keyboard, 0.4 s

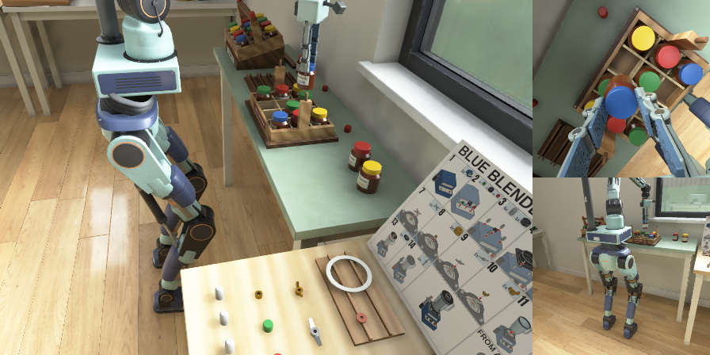R 143 401 1111, 1 100 0, -44 0 -90, 42. Base. Camera 1395, 3 60 80, 100 -4 0

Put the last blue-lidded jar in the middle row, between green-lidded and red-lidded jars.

> a43 f25 w11 e4 x12
